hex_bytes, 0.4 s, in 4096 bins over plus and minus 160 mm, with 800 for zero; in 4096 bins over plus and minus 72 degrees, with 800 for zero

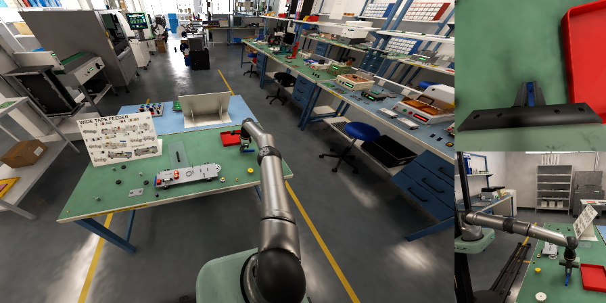R 102 748 785, -12 99 -1, -9 0 100, 11. Base. Camera 1566, 0 70 72, 100 0 0

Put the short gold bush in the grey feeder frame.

8ED7E46AA7FA800838FF7800800800
